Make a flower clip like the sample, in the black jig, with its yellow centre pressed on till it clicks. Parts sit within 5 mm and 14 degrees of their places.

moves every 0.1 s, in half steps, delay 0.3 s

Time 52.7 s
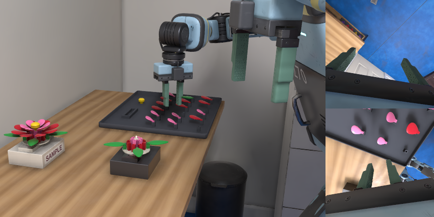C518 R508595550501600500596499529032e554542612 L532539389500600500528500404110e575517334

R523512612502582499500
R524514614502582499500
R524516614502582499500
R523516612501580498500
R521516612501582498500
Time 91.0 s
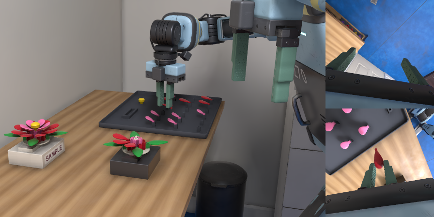C518 R501592530501600501588500453020e534544595 L532539389500600500528500404110e575517334

R481494387498440501500
R481496389498440501500
R481500389498442501500
R482502401496448501500
R484506417498454501500
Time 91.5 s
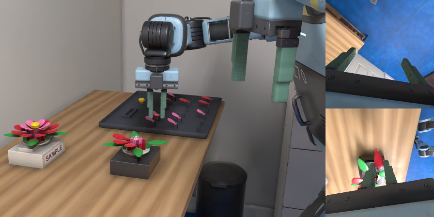C518 R495590499501600500600499508020e518544568 L532539389500600500528500404110e575517334

R489508441498466501500
R494508462498478501500
R497504482
hold
hold
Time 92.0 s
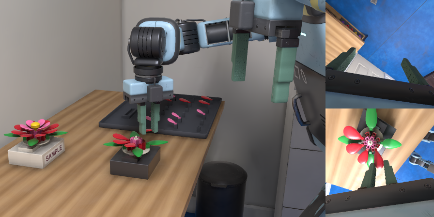C518 R491591476501600499587500548020e514543549 L532539389500600500528500404110e575517334

R497510503e501496502
R497518505501500498500
R497518505
R498518501
R500516500
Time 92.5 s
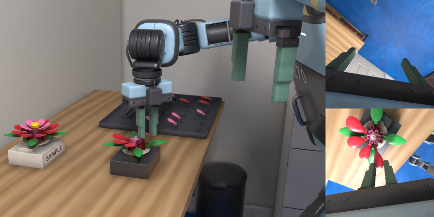C518 R490593475501600499586500551020e514543549 L532539389500600500528500404110e575516334

R502514499
R500512500
R500512500
R500508500
hold
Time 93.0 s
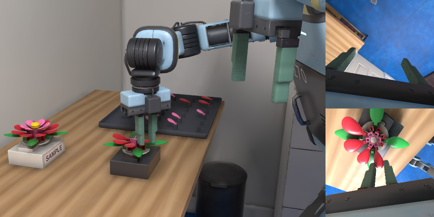C518 R490597476502600499586499551020e514545549 L532539389500600500528500404110e575517334

hold
R500500500500500500510
hold
hold
hold
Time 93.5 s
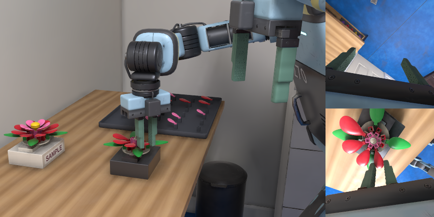C518 R490599476502600499586499551020e514546549 L532539389500600500528500404110e575517334

hold
R500494500
R500486500
R500476500
R501472504500502500500
R501474529500508500500
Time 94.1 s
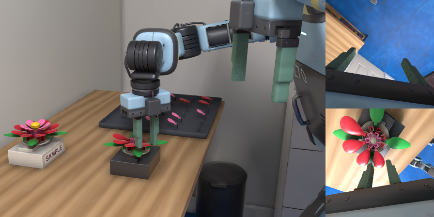C518 R490598476502600499586499551030e514546549 L532539389500600500528500404110e575517334

R503480557500518500500
R505488583500530500500
R508494601500540500500
R507500612502548499500e533498601
R506502616502552499503e541496601
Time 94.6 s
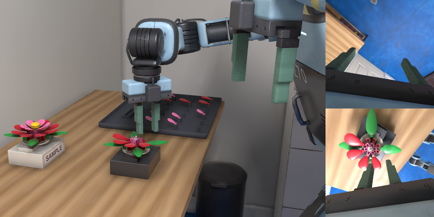C518 R491591487502600499592499538030e516543560 L532539389500600500528500404110e575517334

R508506616502554499500e548498597
R508508618502554499500
R508510618502554499500
R508510616502554499500
R508512616502554499500
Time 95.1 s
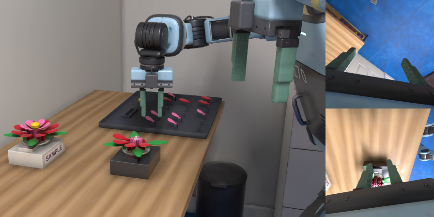C518 R493592519501600499599499490033e528543587 L532539389500600500528500404110e575517334

R508512616502554499500
R508512616501554498500
R508514616501554498503e568480553
R508514616502554499500
R508514616502554499500
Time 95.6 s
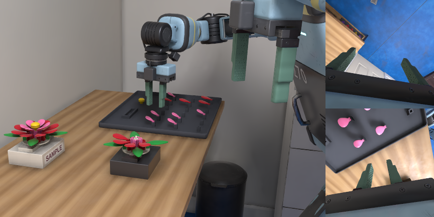C518 R495595551501600500581499441033e547542607 L532539389500600500528500404110e575517334

R508514616501554498500
R508516616501554498500
R508518616502554499500
R508518616501554498500
R508518616501554498500
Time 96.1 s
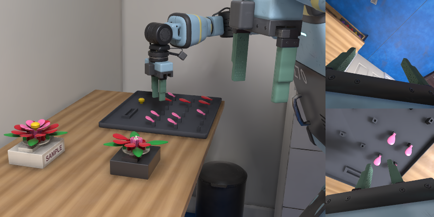C518 R497599580502600500545499411036e562538616 L532539389500600500528500404110e575517334

R507520612500554500500
R508520599500548500500
R506518585502542499500
R504514561501530498500
R502510539500518500500
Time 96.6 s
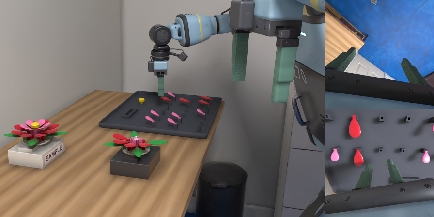C518 R500605614504600499491499400036e573535620 L532539389500600500528500404110e575517334

R501506518500510500500
hold
hold
hold
R500500500
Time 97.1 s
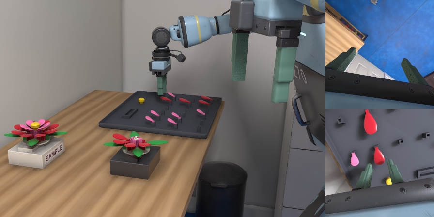C518 R501607624505600498474500403036e573536620 L532539389500600500528500404110e575517334

R500508500
R500522500500498500500
R499528498e493500498
R499522498
R498512501500500500482
R500506500
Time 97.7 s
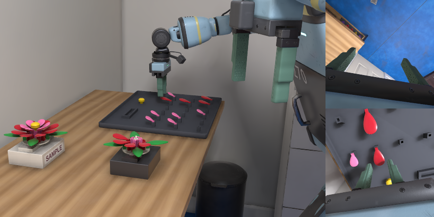C518 R501610624505600499475500403036e572536620 L532539389500600500528500404110e575517334

hold
hold
R500496500
R500488500
R500478500500500500496
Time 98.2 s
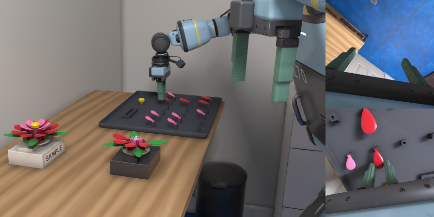C518 R500613624505600499475500403021e572536620 L532539389500600500528500404110e575517334

R500468500
R500462485500494500500
R500464459501482502500
R498470430501466502500
R498474407500448500500
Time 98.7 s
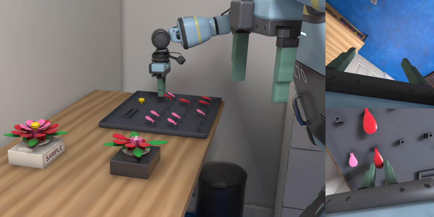C518 R500608624505600499475500403020e573535620 L532539389500600500528500404110e575517334

R499476393500434500500
R497478387500426500500
R498480381501422502500
R497482379499420502500
R498484381498420501500e449508480
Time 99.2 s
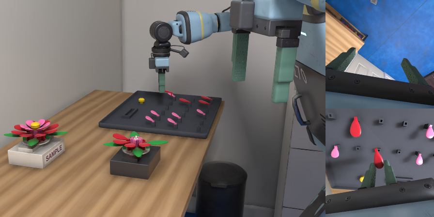C518 R500600603504600501514500401020e572534620 L532539389500600500528500404110e575517334

R498484381498422501500
R497486379498420501500
R498488381498420501500
R498488381498422501500
R497488379498422501500
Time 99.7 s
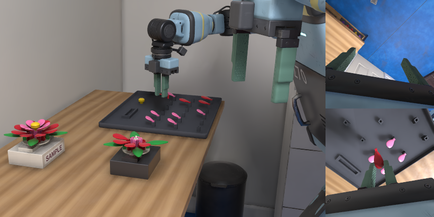C518 R499595570501600502578500438020e560537615 L532539389500600500528500404110e575517334

R497490379498420501500e423508435
R497492379498420501500e425504429
R497494379498422501500e427504420
R499494378498422501500
R499496378498420499500
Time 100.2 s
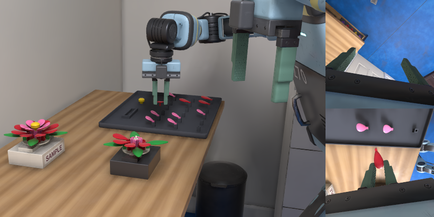C518 R498591533500600501598500518020e536542597 L532539389500600500528500404110e575517334

R500498380499420498500
R499502386500426500500
R498504399498434501500
R499506424498448499500
R499508449498462501500
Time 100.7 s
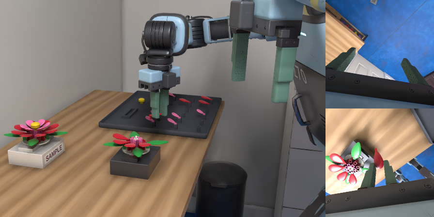C518 R498590503501600500565499576020e521543576 L532539389500600500528500404110e575517334

R501506471498478501500
R499502488
R499500498
R501500502500500500500
hold
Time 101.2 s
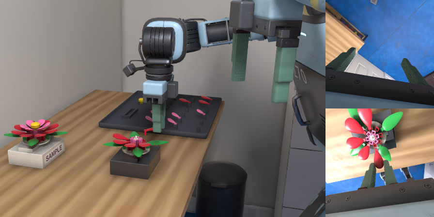C518 R497592484502600500526500597020e515543559 L532539389500600500528500404110e575517334

R498506501
R496516501502500499500
R496520501
R496518501e500500500
R498514501
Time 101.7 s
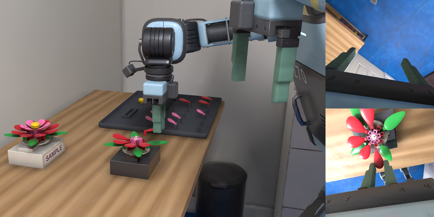C518 R497593484502600500525500597020e515544558 L532539389500600500528500404110e575517334

R500512500
R500514500
R500514500
R500510500
R500504500
